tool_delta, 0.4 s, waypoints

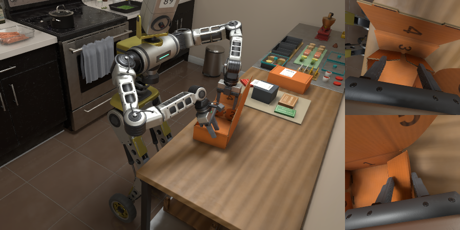R 243 765 1031, 48 87 -6, -35 12 -93, 42. L 322 750 1243, 0 100 -1, 91 0 -41, 74. Base. Camera 1684, 4 56 83, 100 -7 0

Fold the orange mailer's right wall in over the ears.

R503499503514499500499 L501500516501500500489 B500500500
